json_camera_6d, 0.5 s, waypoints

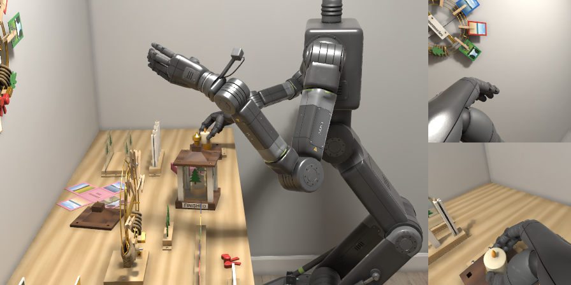R -32 -29 2204, -58 81 -9, -51 -27 82, 31, tips 16 23 124, 24 69 126, 6 69 126, -10 43 55, -22 42 51. L -108 -238 1532, -36 -45 82, 85 20 49, 96, tips 15 12 123, 21 -106 124, 4 -106 125, -13 -107 122, -28 -104 102. Base. Camera 752, -2 -95 -32
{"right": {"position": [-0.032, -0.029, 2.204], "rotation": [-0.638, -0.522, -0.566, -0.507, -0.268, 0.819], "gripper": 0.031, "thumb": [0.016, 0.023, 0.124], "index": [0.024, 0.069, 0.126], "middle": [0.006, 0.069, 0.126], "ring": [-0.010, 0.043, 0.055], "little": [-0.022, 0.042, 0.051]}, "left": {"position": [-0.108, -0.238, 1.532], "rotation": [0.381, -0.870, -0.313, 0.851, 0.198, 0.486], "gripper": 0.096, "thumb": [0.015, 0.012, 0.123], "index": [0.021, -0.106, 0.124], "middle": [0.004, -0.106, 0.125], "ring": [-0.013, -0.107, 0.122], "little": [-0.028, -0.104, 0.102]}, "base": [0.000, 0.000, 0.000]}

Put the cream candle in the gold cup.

{"right": {"position": [-0.031, -0.025, 2.206], "rotation": [-0.645, -0.516, -0.564, -0.506, -0.264, 0.821], "gripper": 0.038, "thumb": [0.016, 0.019, 0.125], "index": [0.024, 0.072, 0.126], "middle": [0.007, 0.073, 0.126], "ring": [-0.010, 0.044, 0.055], "little": [-0.021, 0.042, 0.051]}, "left": {"position": [-0.108, -0.238, 1.533], "rotation": [0.378, -0.871, -0.313, 0.852, 0.195, 0.486], "gripper": 0.096, "thumb": [0.015, 0.012, 0.123], "index": [0.021, -0.106, 0.124], "middle": [0.004, -0.106, 0.125], "ring": [-0.013, -0.107, 0.122], "little": [-0.028, -0.104, 0.102]}, "base": [0.000, 0.000, 0.000]}
